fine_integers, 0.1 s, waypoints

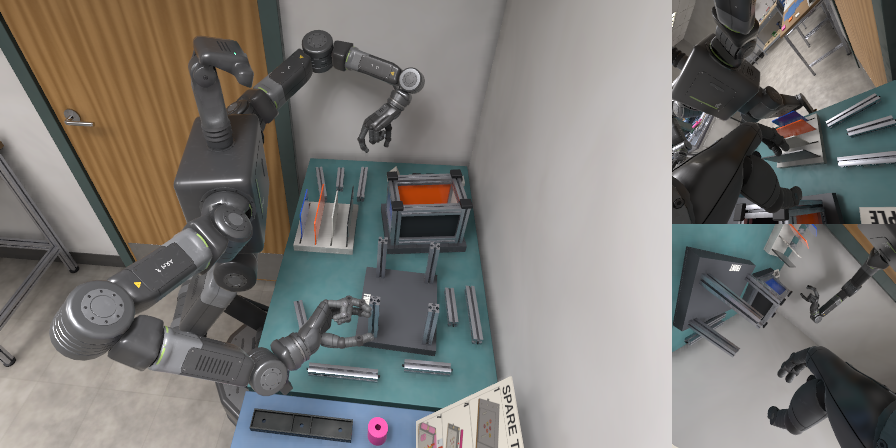R 300 -399 1130, 100 -4 0, 4 100 -1, 43, tips 15 17 124, 24 75 125, 6 76 125, -10 40 66, -22 39 59. L 400 266 1100, 1 -14 -99, 97 26 -3, 54, tips 15 -12 124, 23 -80 126, 6 -81 125, -10 -40 66, -21 -39 59. Base. Camera 236 -886 1904, 2 71 -70, 100 -5 -3
29968,-39940,113023,177,15728,-396,4335,1525,1746,12432,2410,7540,12532,600,7621,12549,-985,3997,6626,-2155,3921,5906,40030,26581,109993,18529,24201,-1583,5355,1539,-1211,12435,2347,-8042,12561,650,-8089,12511,-971,-4020,6581,-2120,-3855,5916,0,0,0

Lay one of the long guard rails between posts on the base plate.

30001,-39997,113002,182,15744,-401,4347,1453,1711,12435,2407,7543,12530,597,7624,12546,-994,3998,6597,-2135,3922,5910,37457,34729,100993,22668,21138,-144,5328,1544,-1216,12436,2395,-8038,12560,645,-8050,12508,-974,-4026,6596,-2077,-3861,5894,-2,-3,3
